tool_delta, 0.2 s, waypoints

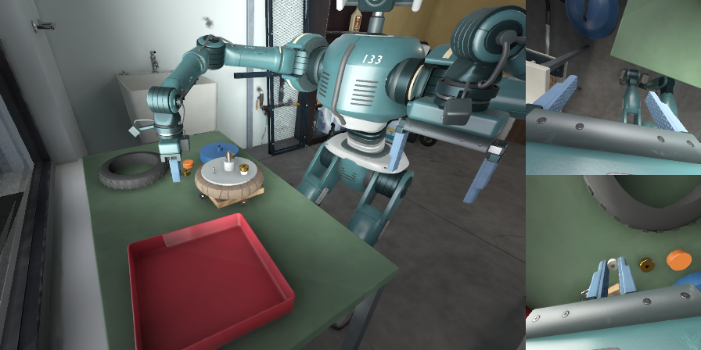R -227 379 617, 0 100 1, -22 -1 98, 16. L 284 216 365, 2 100 0, -64 1 77, 110. Base. Camera 412, 2 52 86, 100 -3 0

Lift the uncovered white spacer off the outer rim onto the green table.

R502502515500501503496 L500500500 B500500500
